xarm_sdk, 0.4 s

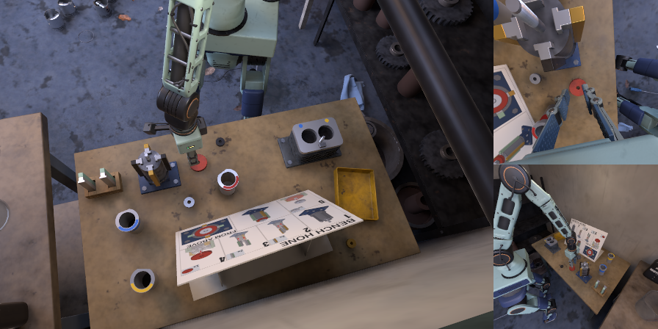R 414 -51 894, 1 0 -100, -92 -40 -1, 32. Base. Camera 755 72 1765, -35 4 -94, -7 100 7
arm.set_servo_cartesian([413.6, -50.6, 893.7, -179.2, -0.1, -66.3])
arm.set_gripper_position(199)
base.move(0.0, 0.0, 0.0)

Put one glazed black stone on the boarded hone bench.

arm.set_servo_cartesian([437.9, -88.5, 977.6, -179.5, -0.3, -69.1])
base.move(-0.2, -0.2, 0.0)
